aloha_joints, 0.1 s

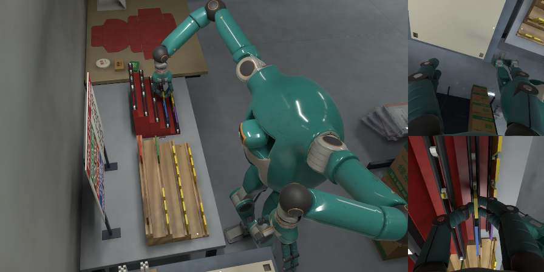R joints 55 113 -73 109 -77 59 22, 307 -540 896, -1 -1 -100, -97 23 0, 0, tips 0 -9 145, 12 8 146, -12 8 146. L joints 117 108 -81 113 -64 105 -57, 332 407 1155, 0 0 -100, 0 -100 0, 126, tips 0 75 145, 12 -74 147, -12 -74 147. Torso joints 475. Base. Camera 717 689 2083, -30 -58 -76, -90 42 4
[2.037, 1.879, -1.422, 1.968, -1.123, 1.826, -1.002, 1.00, 0.000, 0.075, 0.145, 0.012, -0.074, 0.147, -0.012, -0.074, 0.147, 0.962, 1.976, -1.279, 1.899, -1.342, 1.029, 0.387, 0.00, 0.000, -0.009, 0.145, 0.012, 0.008, 0.146, -0.012, 0.008, 0.146, 0.475, 0.000, 0.000, 0.000]

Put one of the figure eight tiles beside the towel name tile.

[2.037, 1.878, -1.422, 1.968, -1.123, 1.826, -1.002, 1.00, 0.000, 0.075, 0.145, 0.012, -0.074, 0.147, -0.012, -0.074, 0.147, 0.955, 1.962, -1.283, 1.889, -1.349, 1.018, 0.388, 0.00, 0.000, 0.006, 0.137, 0.012, -0.004, 0.141, -0.012, -0.004, 0.140, 0.475, 0.000, 0.000, 0.000]
